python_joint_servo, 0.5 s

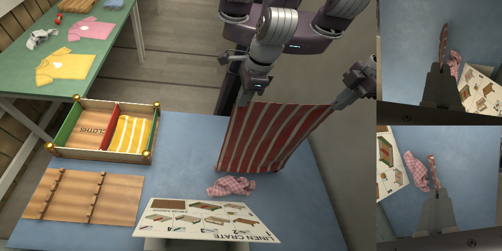R joints -8 25 19 95 -1 39 -89, 473 -130 1245, 3 0 -100, -99 -13 -3, 2. L joints -4 15 23 104 0 36 -79, 431 166 1260, 4 0 -100, 99 13 4, 2. Torso joints 992. Base. Camera 864 -254 1644, -55 -5 -83, -18 98 6
right.servo_j([-0.145, 0.440, 0.328, 1.652, -0.010, 0.689, -1.546])
right.gripper.move(0.002)
left.servo_j([-0.063, 0.258, 0.393, 1.817, -0.005, 0.629, -1.370])
left.gripper.move(0.002)
torso.move(0.992)
base.move(0.000, 0.000, 0.000)

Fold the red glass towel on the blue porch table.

right.servo_j([-0.149, 0.398, 0.423, 1.784, -0.015, 0.527, -1.536])
right.gripper.move(0.000)
left.servo_j([-0.086, 0.229, 0.484, 1.934, 0.002, 0.483, -1.354])
left.gripper.move(0.006)
